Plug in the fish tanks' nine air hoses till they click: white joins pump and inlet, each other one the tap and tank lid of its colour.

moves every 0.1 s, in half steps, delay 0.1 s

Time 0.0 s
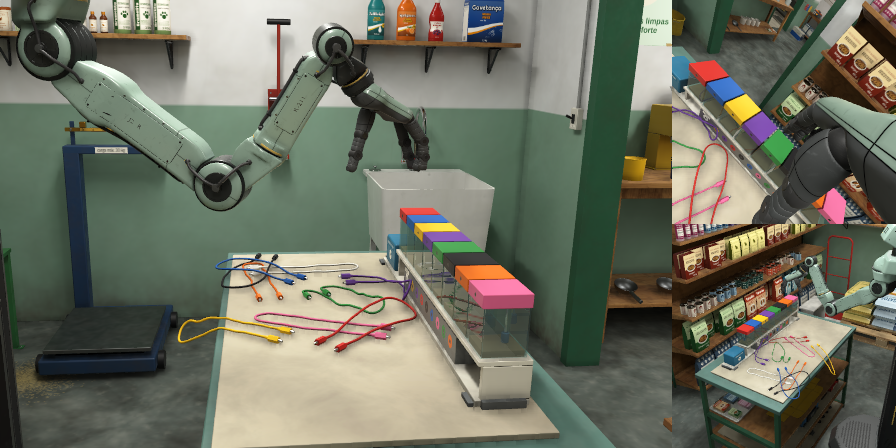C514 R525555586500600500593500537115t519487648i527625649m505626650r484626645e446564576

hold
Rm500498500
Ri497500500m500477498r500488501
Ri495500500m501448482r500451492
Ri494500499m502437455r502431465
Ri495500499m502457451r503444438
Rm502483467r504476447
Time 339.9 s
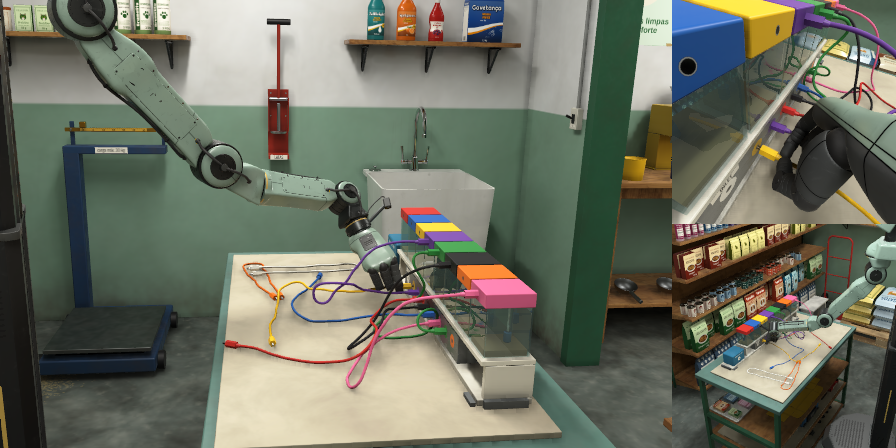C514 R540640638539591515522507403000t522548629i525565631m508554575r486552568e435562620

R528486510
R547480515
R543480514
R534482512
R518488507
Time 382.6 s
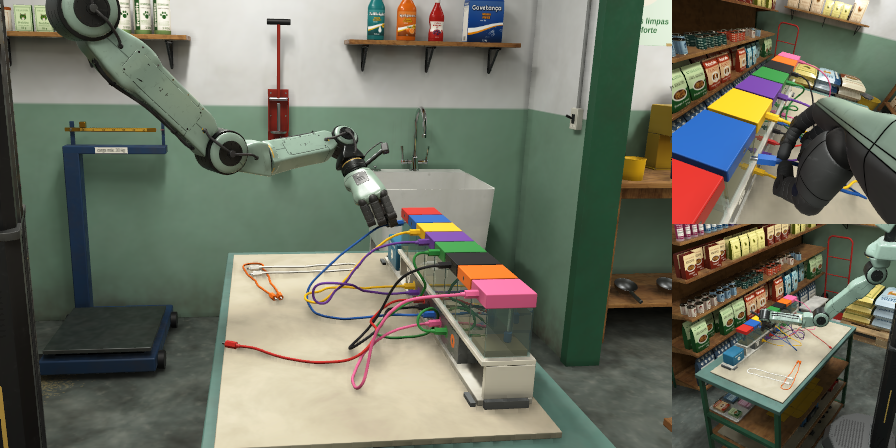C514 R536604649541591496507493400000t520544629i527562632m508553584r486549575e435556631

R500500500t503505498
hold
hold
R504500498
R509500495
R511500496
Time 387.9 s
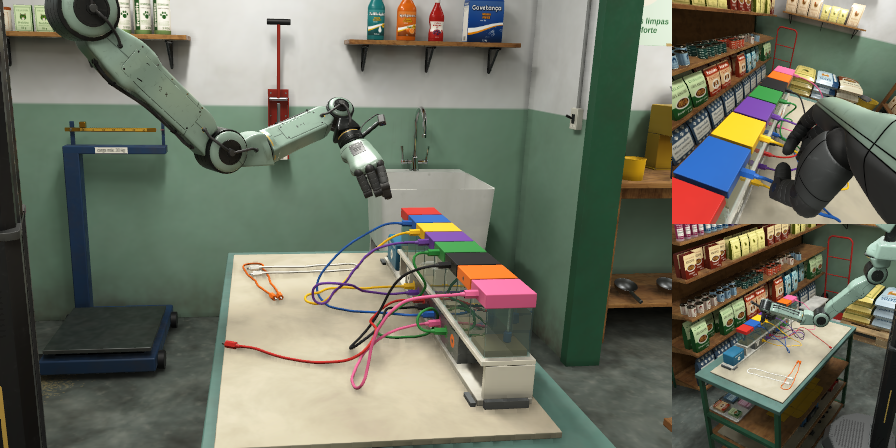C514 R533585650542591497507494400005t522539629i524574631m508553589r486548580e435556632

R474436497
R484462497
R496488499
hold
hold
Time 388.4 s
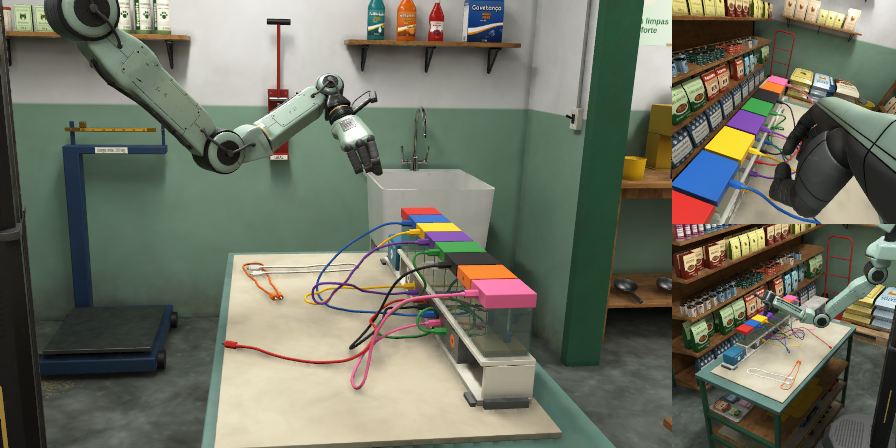C514 R527572649542591497507493400005t522539629i524574631m508553589r486548580e434556633

hold
hold
R500504500
R500516500e500514500
R500530500e500532500
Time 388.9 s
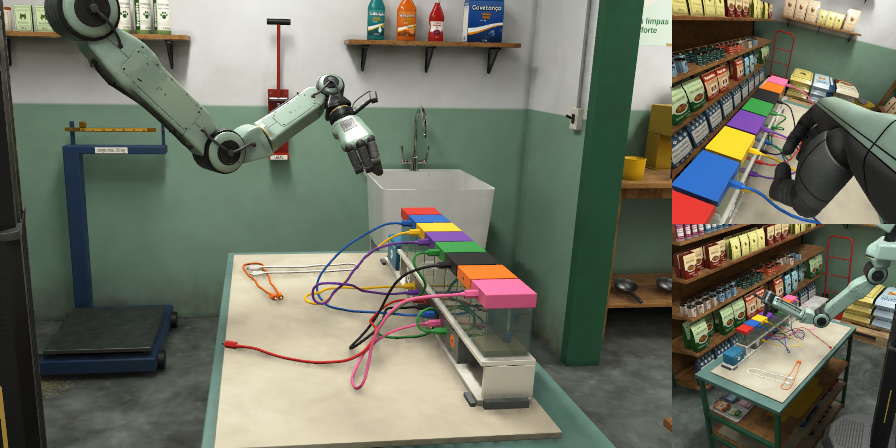C514 R527572650542591497507493400005t522539629i524574631m508553589r486548580e434556633

R500542500e500542500
R500550500e498544499
R500550500e498542499
R500542500e500540500
R500538500e500540500
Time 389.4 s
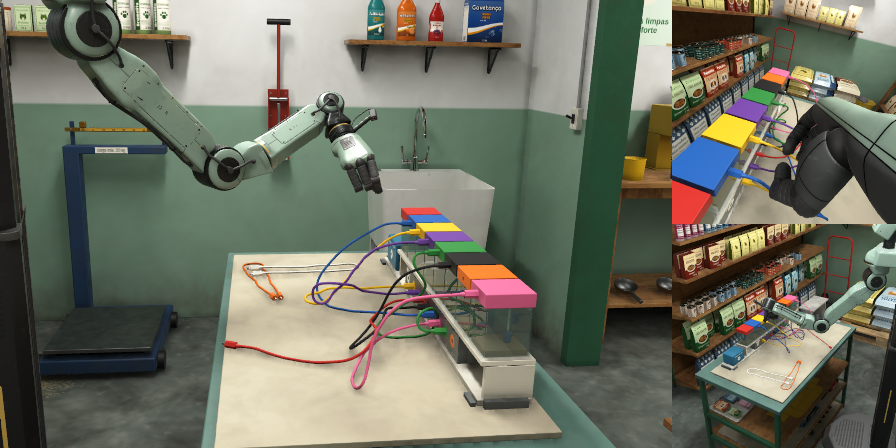C514 R528584650542591497507493400005t522539629i524574631m508553589r486548580e434567633

R500538500e500540500
R500536500e500538500
R500536500e500538500
R500534500e502538501
R498524499e503534502
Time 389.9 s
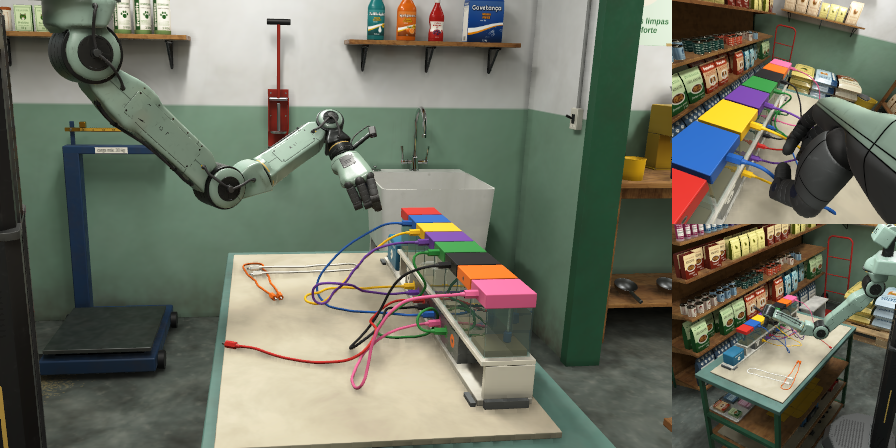C514 R528595650542591497507493400005t522539629i524574631m508553589r486548580e434578633

R500508500
hold
hold
hold
hold
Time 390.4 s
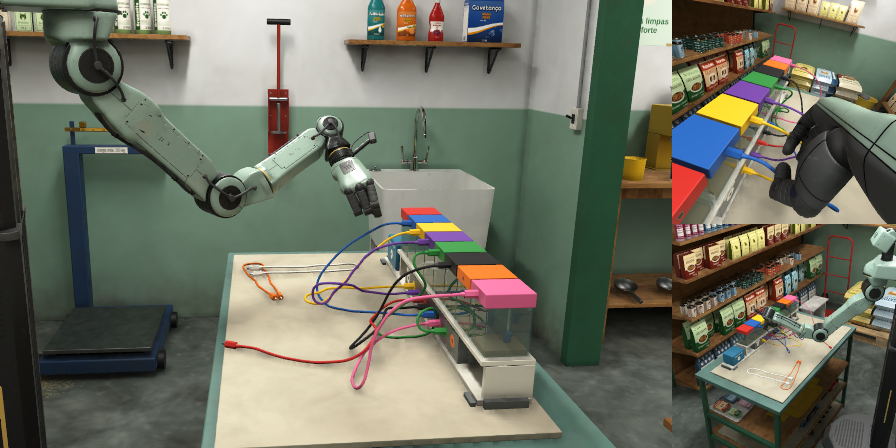C514 R528598650542591497507493400005t522539629i524574631m508553589r486548580e434582633

R495506509500488510500
R491510521497472523500
R487516533494456533500
R482520542495444542500
R478526547495436545500
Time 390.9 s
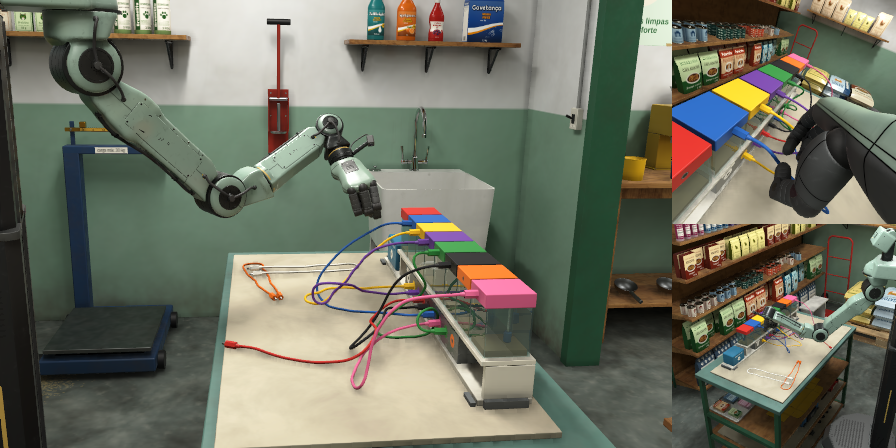C514 R525600654527596501527493404005t522539629i524574631m508553589r486548580e434582634

R475528547495432545500
R472530544498430544500
R471530543500430541500
R471532543504428539500
R469532542506426538500
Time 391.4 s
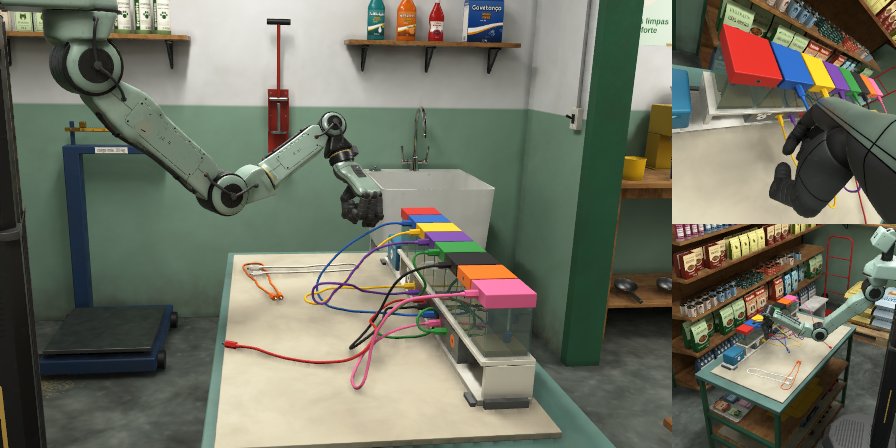C514 R516609667484599500579513441004t522539629i524574631m508553589r486548580e435581634

R468534541511424534500
R465536541515424532500
R462536541517426529500
R458536540522426527500
R453536539526426526500
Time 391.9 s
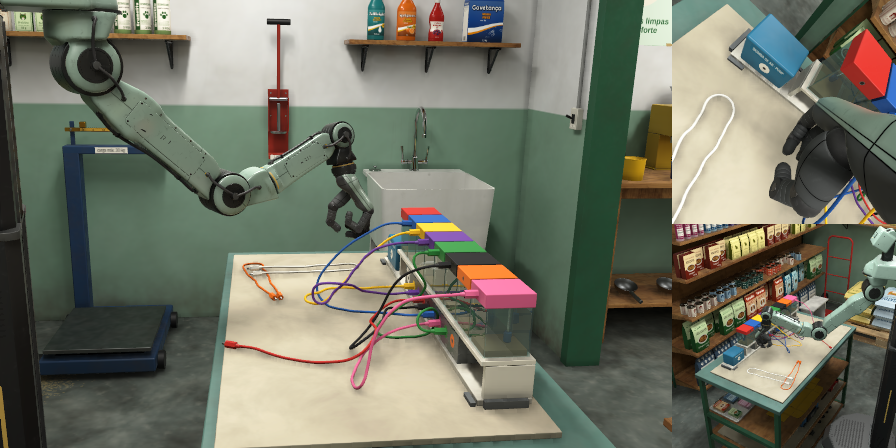C514 R505618678457589485589544509004t522539629i524574631m508553589r486548580e437580632

R450536537530426524500
R447534534534426522500
R443534533535428520500
R438534532537430517500
R433534533542430515500
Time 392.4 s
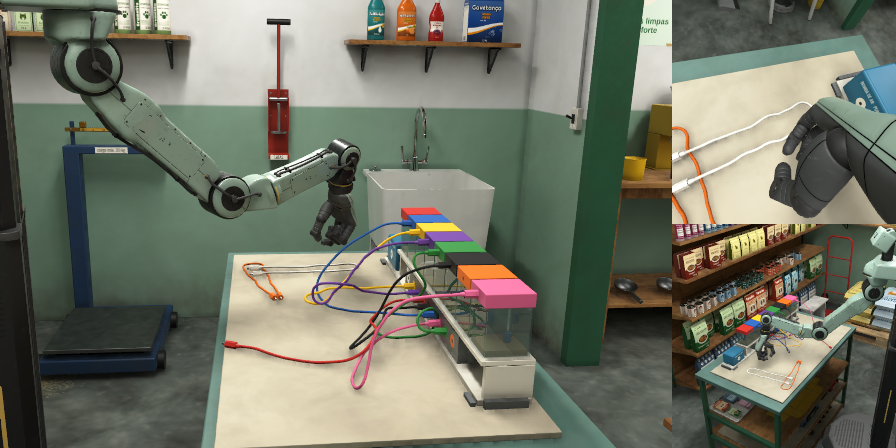C514 R491627688453585475547548574004t522539629i524574631m508553589r486548580e437582630

R429534531547434512500
R428534529551436510500
R430536526549442509500
R439534525546452506500
R461532517532470505500
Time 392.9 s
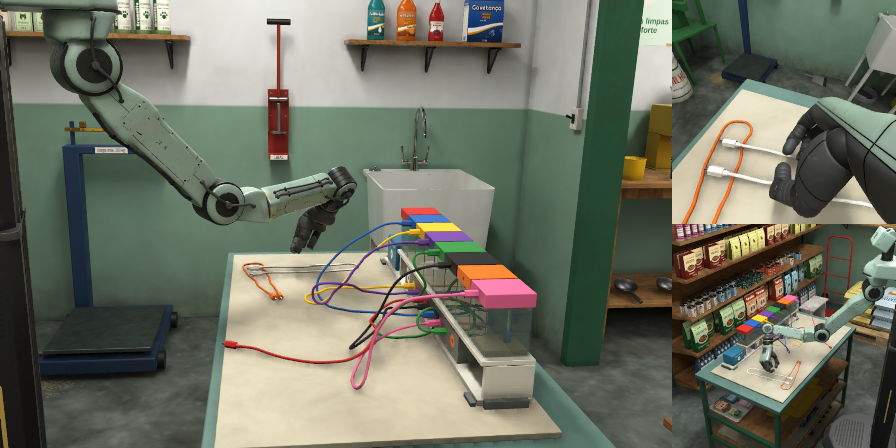C514 R472637697458590484485511598004t522539629i524574631m508553589r486548580e434585628

R482528506516486503500
R494516501
hold
hold
hold
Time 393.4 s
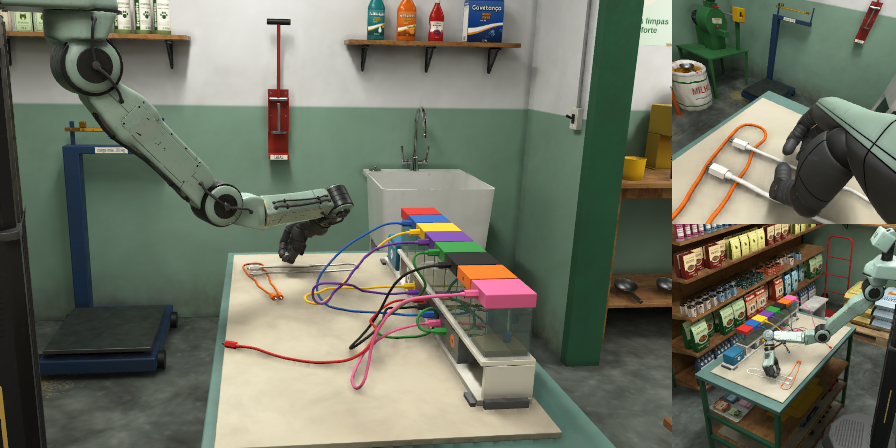C514 R466642700459591492471495595004t522539629i524574631m508553589r486548580e433586628

R474502500500504500500
R449504500500506500500
R437508498500506500500
R442512499500506500500
R456520501
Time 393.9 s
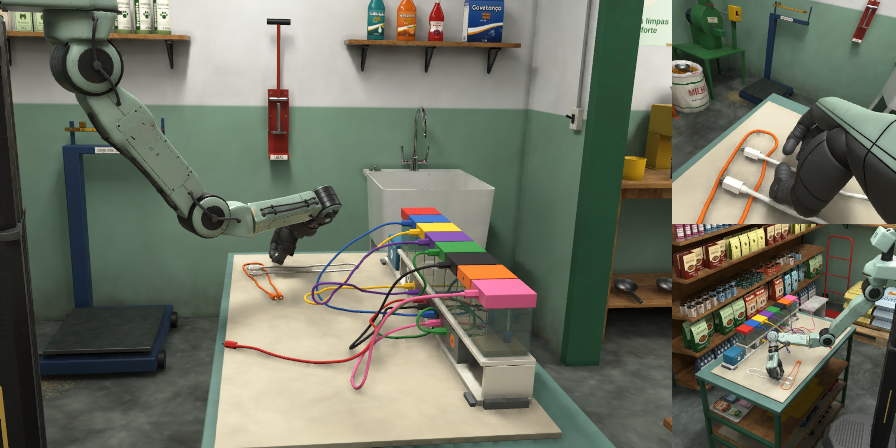C514 R457643700459591494474495597004t522539629i524574631m508553589r486548580e424593624

R473522502499502502500
R487524500
R496524499
hold
R500504500
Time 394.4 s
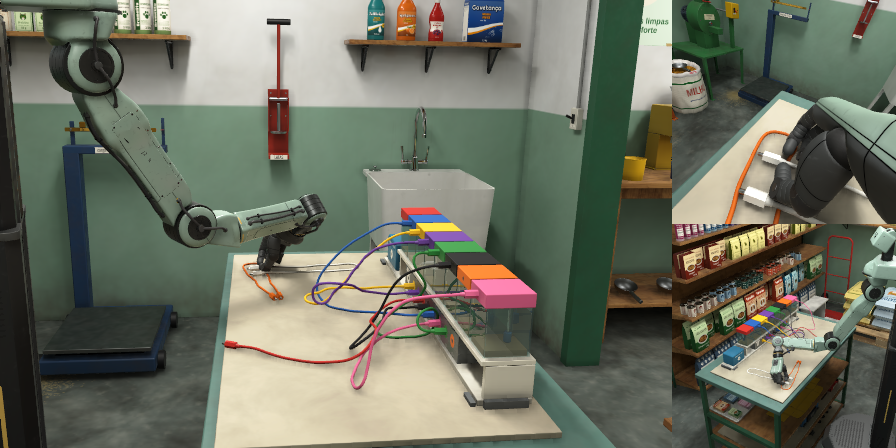C514 R450649700458591494476496597004t522539629i524574631m508553589r486548580e418597622

R500504500
hold
hold
hold
Ri500498500
Rt500504500i501495500
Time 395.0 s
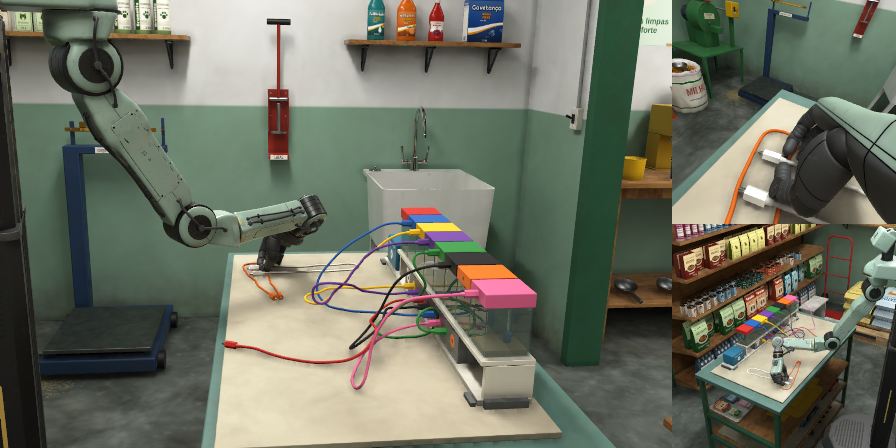C514 R450649700458591494476496597004t523540628i524573631m508553589r486548580e419597622

R500502500
Ri501495500
Rt499499500i500495500
Ri500495500
Ri500498500
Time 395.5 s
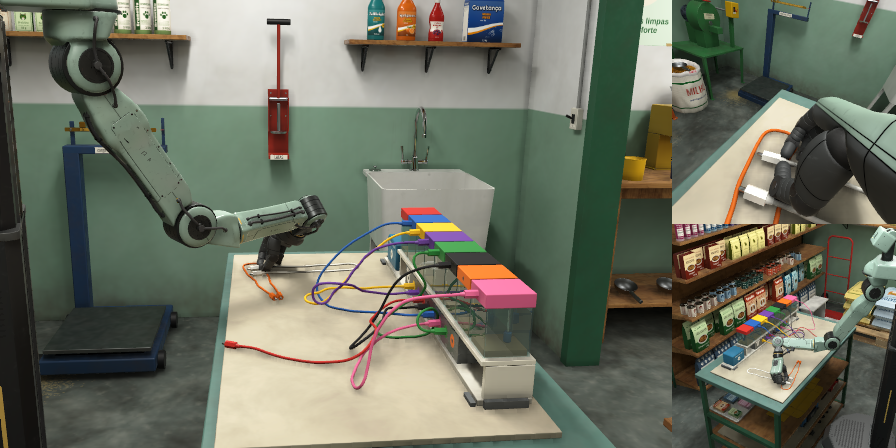C514 R450649700458591494476496597000t523541629i525566631m508553589r486548580e419597622

Rt501512495i502491494m500500499r500500498
Rt502523488i504482487m500500496r500500496
Rt504530482i506476481
Rm500500496r500500496
Rm500500496r500500497
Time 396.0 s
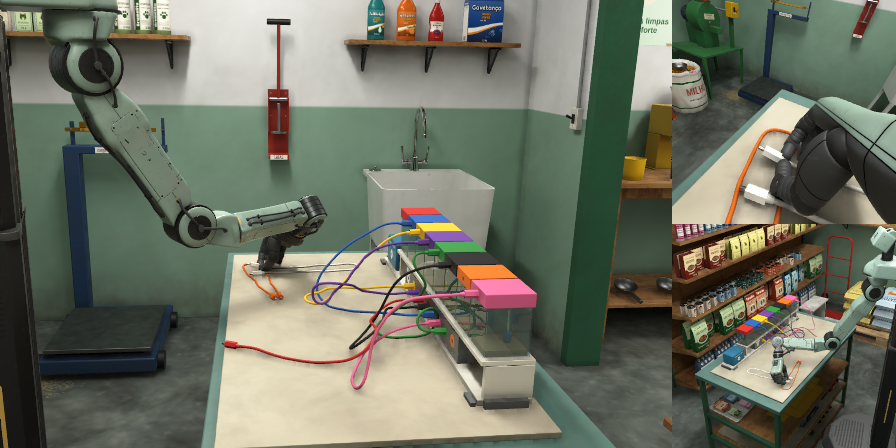C514 R450650699458591494476496597000t523544628i525563629m508553585r486548576e418597622

Rt504528482i506477483m500500496r500500497
Rm500500496r500501497
Ri506476483m500500496r500501497
hold
Rt504529481i506476482m500501497r500501497
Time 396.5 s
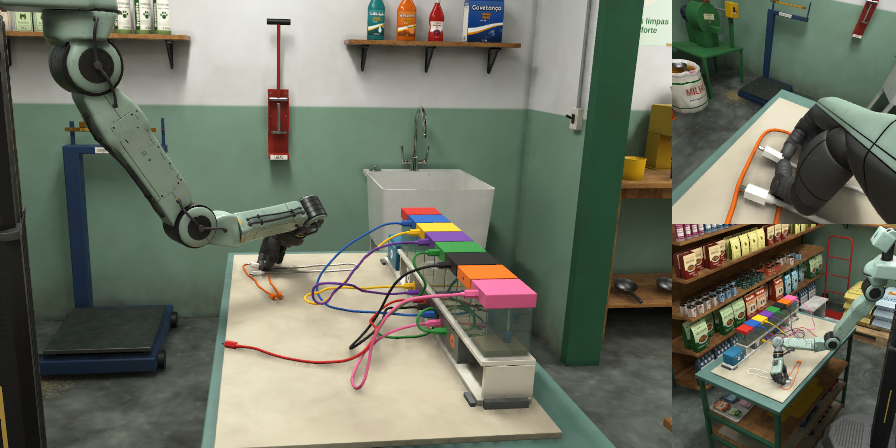C514 R450649700458591494476496597000t523544628i525562629m509553579r486549571e418597622

hold
hold
Ri506476481m500500499r500502499
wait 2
R500500503
R500494503
R499484502
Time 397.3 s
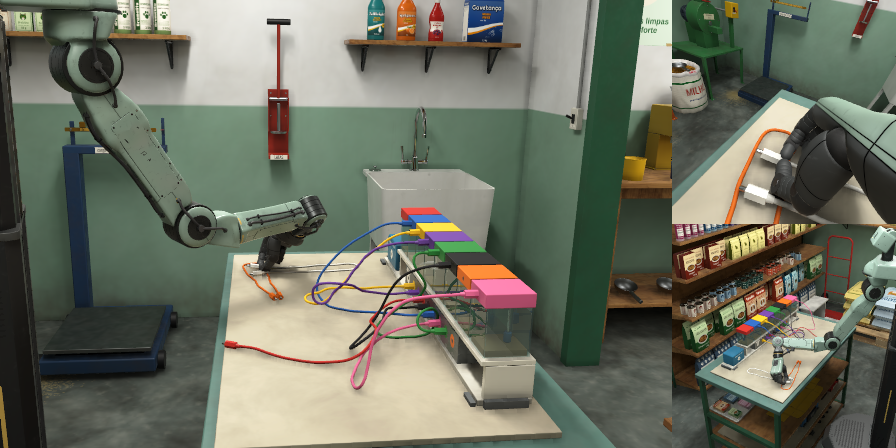C514 R450649700458591494476496597000t523544629i525562630m509554576r486552568e419597622

R500468500t504527483i506477483
R500456500t503524486i505480486m500501498r500501498
R500454500t503520488i504483489m500501497r500501497
R500460500t502516491i503486492
R500476500t501513493i502489494m499500500r499500500
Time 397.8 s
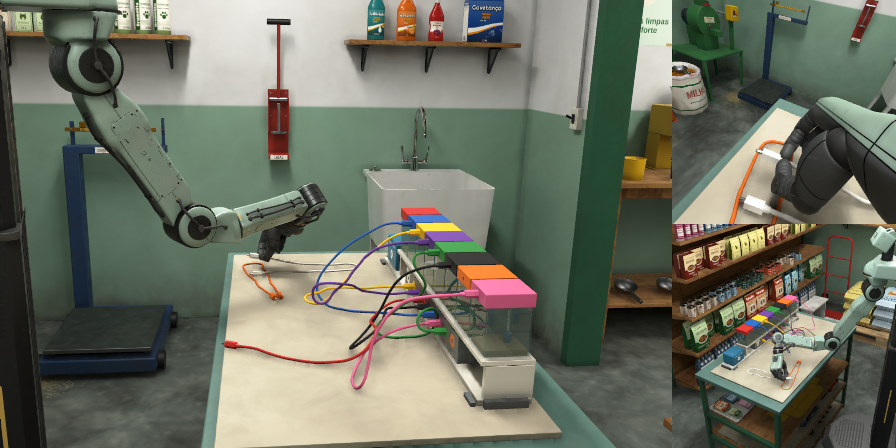C514 R450641700458591494476496597000t523544629i525562630m509555574r486553566e418597622

Rt501511495i502491495m500499503r500499502
Rt501508496i501494496m500499504r500499504
Rt500505497i499496497m500499506r500498505
Rm500499506r500498505
hold
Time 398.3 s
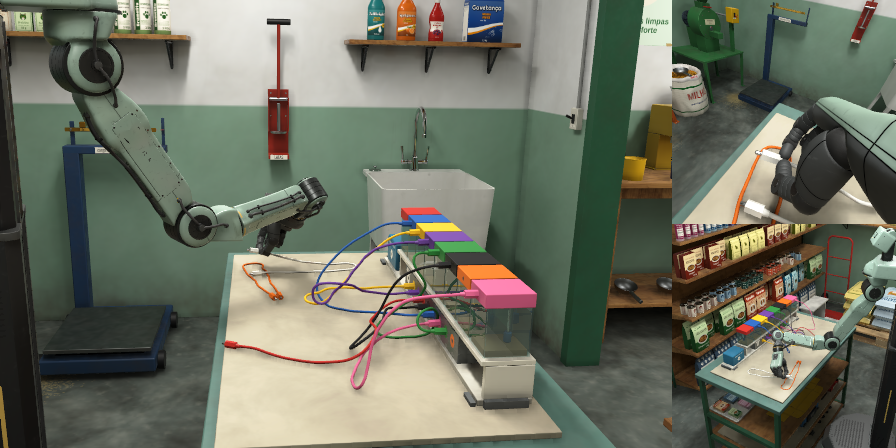C514 R450638700458591494476496597000t522544629i526564631m508553578r486551569e419597622

Rm500500503r500499503
R501498498500502500500m500500502
R504488495500506500500m500500502r500500502
R507476488500514500500
R519468477500536500500
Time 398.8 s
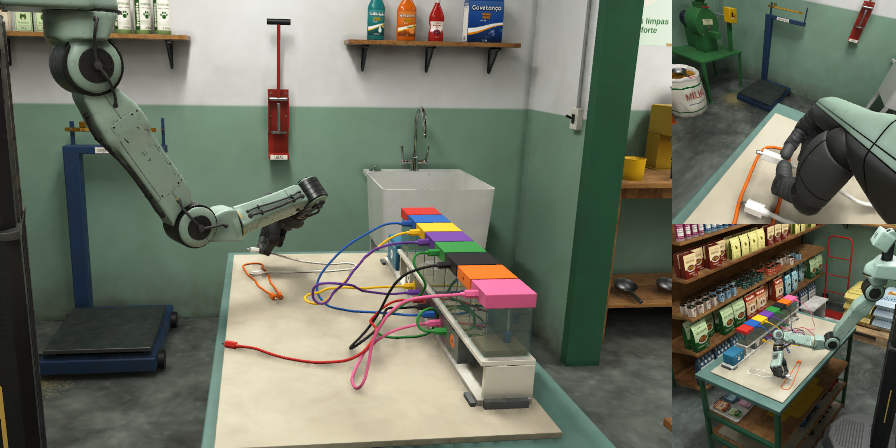C514 R451636699458591495478496598000t522544629i525564631m508553583r486549574e418597621

R527466466500558500500
R531472461500572500500m500500501
R533482462497580500500r500500501
R535488466496584502500
R535492469496584502500m500500501
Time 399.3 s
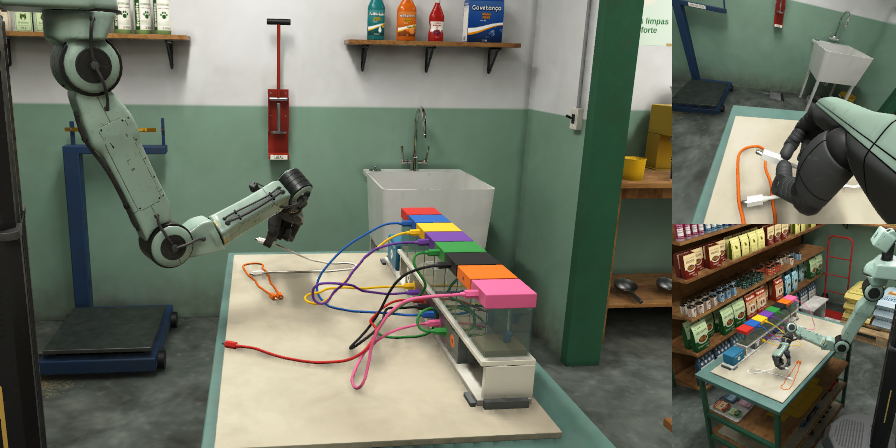C514 R458629692462591517533496594000t522544629i525564631m508552584r486549575e406606608

R534496471497580500500
R532498472497576500500
R533500475496572502500
R537502476496572502500
R542504477497572500500
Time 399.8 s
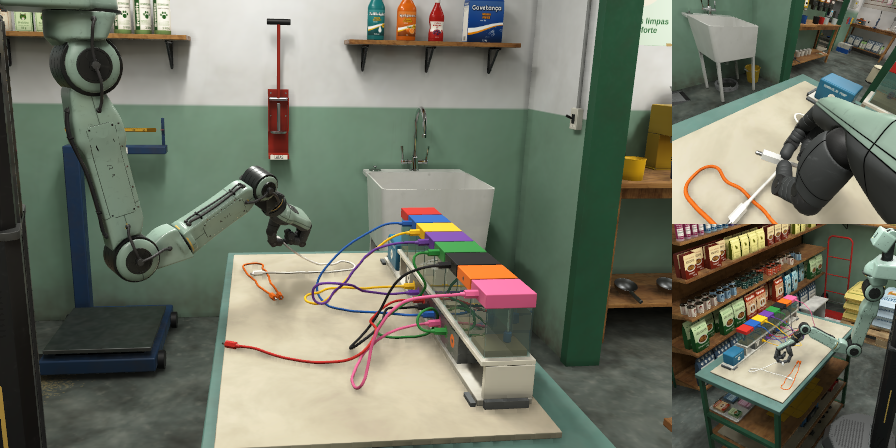C514 R469627685481591537589500546000t522544629i525564631m508552585r486549576e390610599

R540504478499570502500
R541504481498570503500
R541506484498572503500
R543508488498572503500
R547508489498576503500
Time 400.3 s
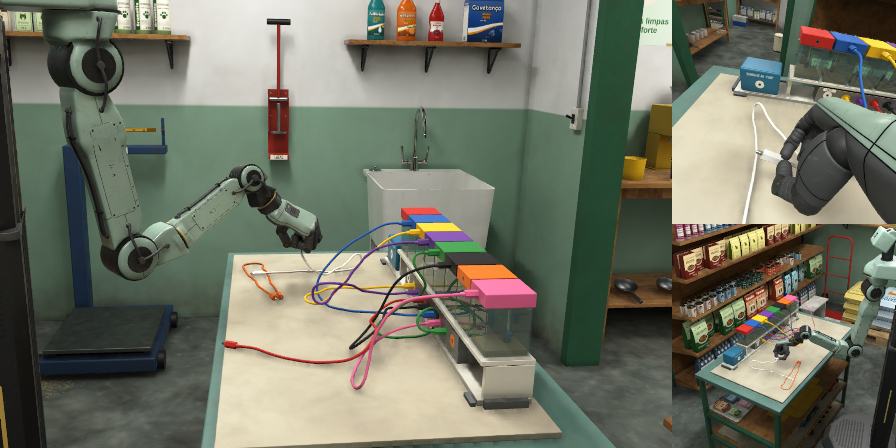C514 R481628679506591542598503480000t522544629i525564631m508552585r486549576e390610602

R554510487498582503500
R560512486500580503500
R565514486500574503500
R571514485500568503500
R573516482500558503500
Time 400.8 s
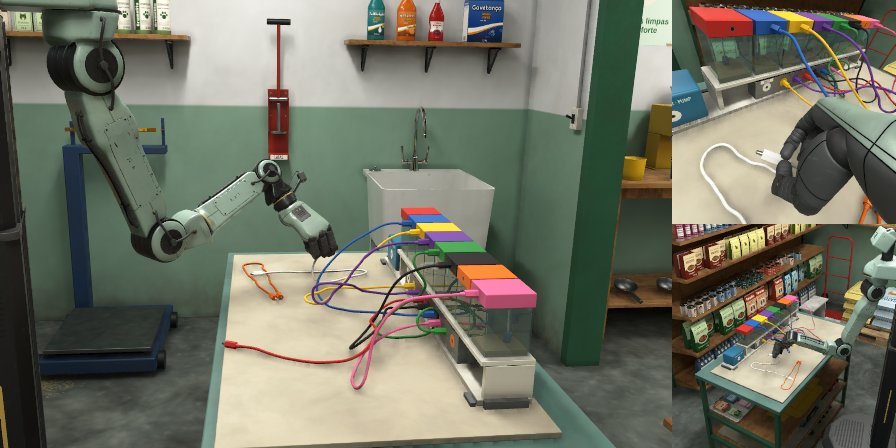C514 R497631674530591530559507419000t522544629i525564631m508552585r486549576e404603619

R573518476500548503500
R574518475502542501500
R577520467502536501500
R583522457502528501500t501507497i501494497
R582524448502522501500
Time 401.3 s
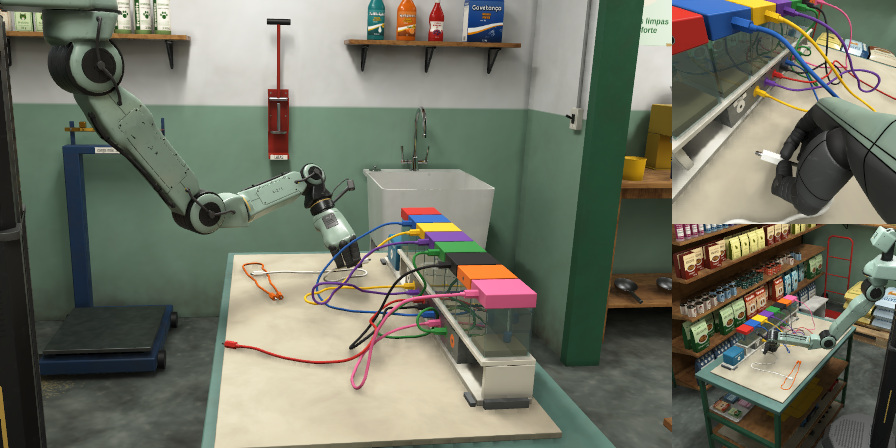C514 R519636667538591515516509402000t522544629i525564631m508552585r486549576e424590631

R572522439t501508496i501492496
R556518443501502498500
R535514456t502509496i502491496m500500499r500500499
R518506474
R507504491t502510495i502491495
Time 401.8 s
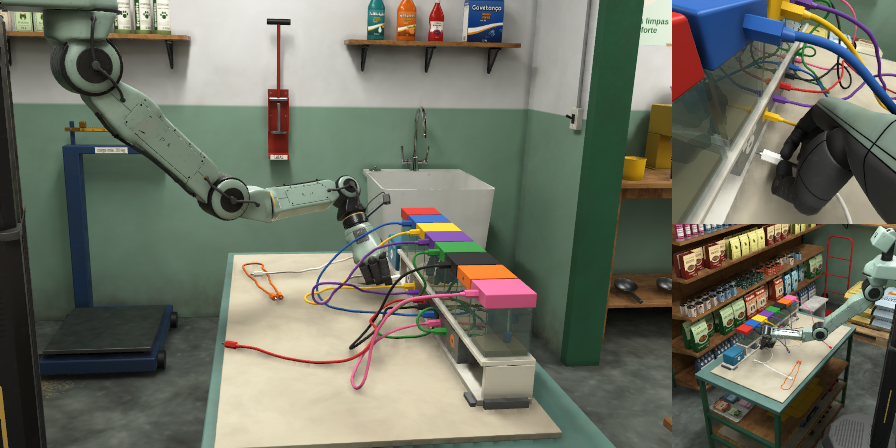C514 R537642652539591512506510401000t522544629i525563631m508552585r486549575e437582629

hold
Rt501512494i501490493m500500499
hold
hold
Rt502513494i502488493m500500499r500500498
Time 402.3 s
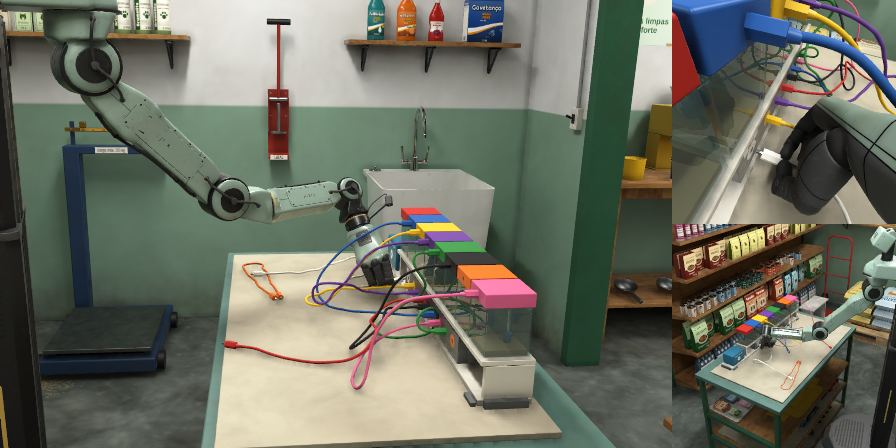C514 R538642651539591512506510401000t522544629i525563631m508552584r486549575e437582628

Rt502514493m500501497r500501497
R506498502i502487492m500500496r500501497
R510498503i499488492m500500496r500501497
R513496503t502510495i500490494m500500498
R512498502t502507497i501493496
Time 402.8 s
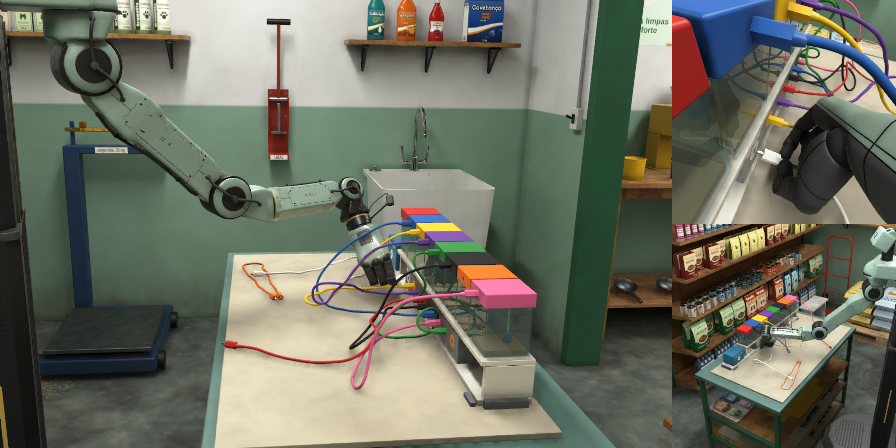C514 R539642652540591512506510401000t521545629i525563631m508553579r486551571e438581629

Rt502505498i500495497m500500502r500499502
Rm500500504r500499503
Rm500500504r500499504
Rm500500503
R500500500m500500503r500499502
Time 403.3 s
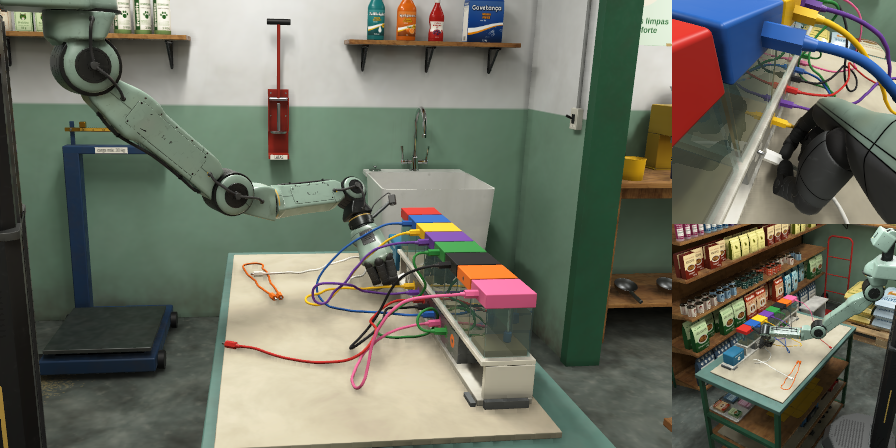C514 R540642652540591512506510401000t520545629i525564632m508553582r486550573e439580630

R494502498
R488508496r500500501
R489514494
R497514495i501494496
R500508497t503506497i501493496
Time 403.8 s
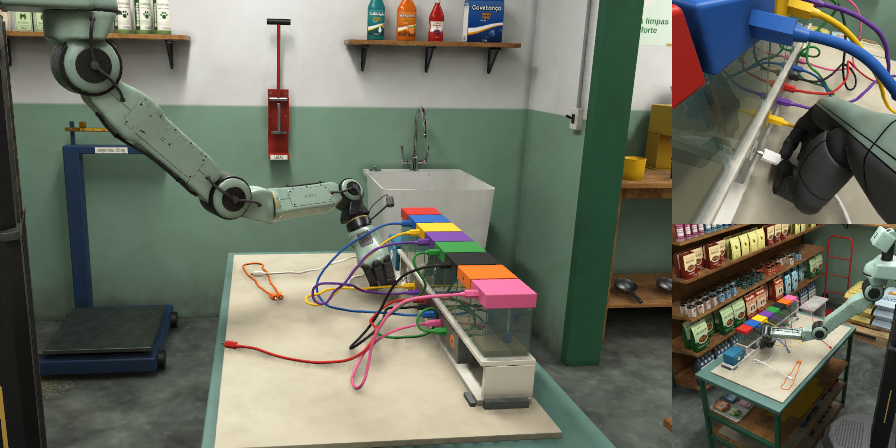C514 R539643651540591512507510401000t520545629i525564632m508553585r486549575e438582629

hold
Rt502508496i501492495
Rm500500499
Rt503509496i502491495r500500499
Ri502490494m500500497r500501498
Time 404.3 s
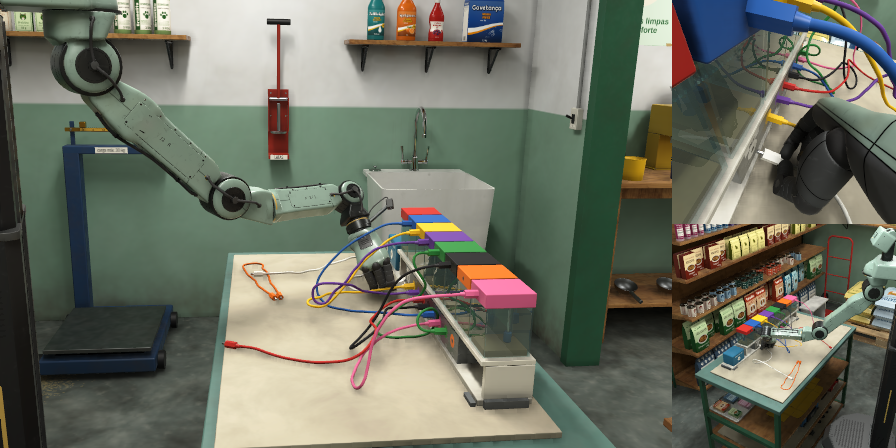C514 R539644651540591512506510401000t520545629i525564632m509553585r486549575e438582628

Rt503510495m500500497r500501497
Ri502490493m500500497r500501497
Rt503511494i502489493m500500497r500500497
Rt503512494r500500498
Rt502510495i496492494
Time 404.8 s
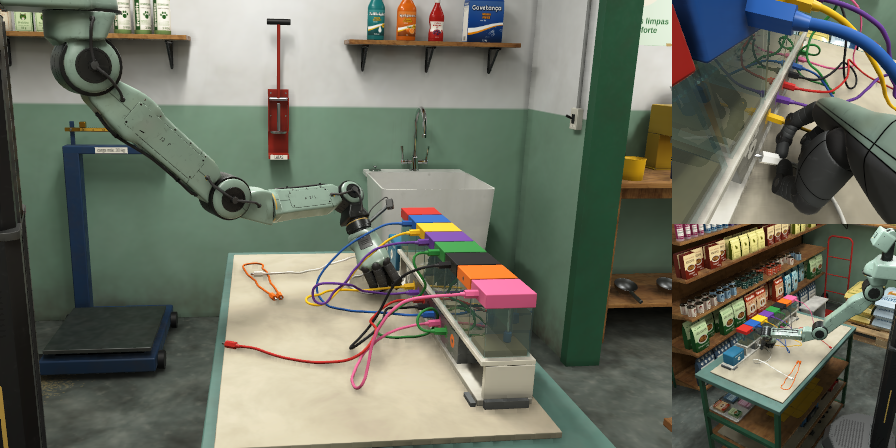C514 R538644651539591512506510401000t522545629i532562631m509553580r486550571e438582628

Ri494493495
Rt502511495i496491494
Rt503508496i499491494
Rt504509496i501490494
Rt505510495
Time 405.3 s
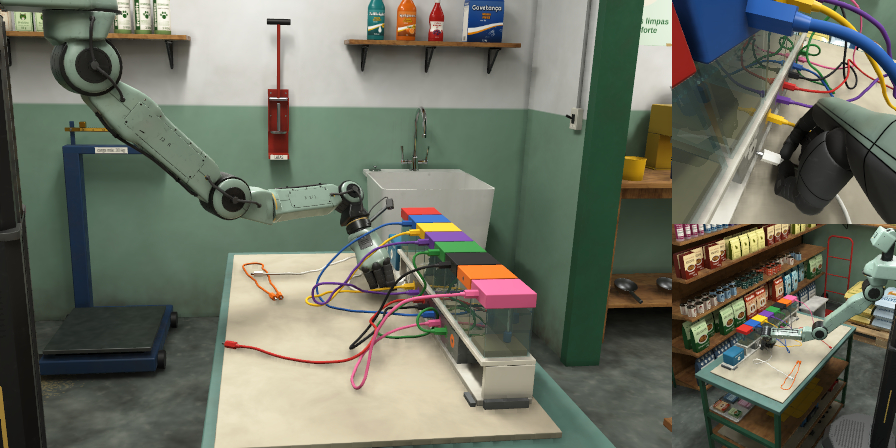C514 R539644651540591512506510401000t518545629i525563632m509553579r486550570e438582628

Ri502489493
Rt504511495
Rt505512494i502488492
R503498500
R504496501t505513494i503487492m500501499r500501499
